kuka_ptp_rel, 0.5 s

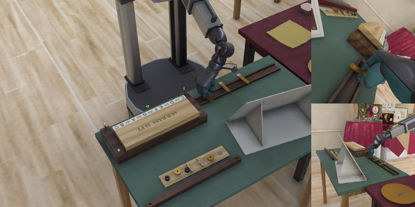R joints 5 68 131 -40 -66 94, 643 -160 22, 0 0 -100, 12 -99 0, 0, tips 16 36 121, 16 64 122, 6 35 83, -9 31 76, -18 32 67. Torso joints 696. Base. Camera 1743 -938 1334, -64 30 -71, 48 87 -7

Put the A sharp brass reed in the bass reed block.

PTP_REL {A1 0.68, A2 4.14, A3 -15.8, A4 1.08, A5 -2.78, A6 -3.40}
GRIP(0.6)
SET_thumb({thumb_x -0.6, thumb_y 2.4, thumb_z -0.4})
SET_index({index_x 0.2, index_y -2.9, index_z -1.1})
SET_middle({middle_x 0.1, middle_y -2.5, middle_z -6.9})
SET_ring({ring_x 0.3, ring_y -1.6, ring_z -6.0})
SET_little({little_x 0.7, little_y -1.3, little_z -6.6})
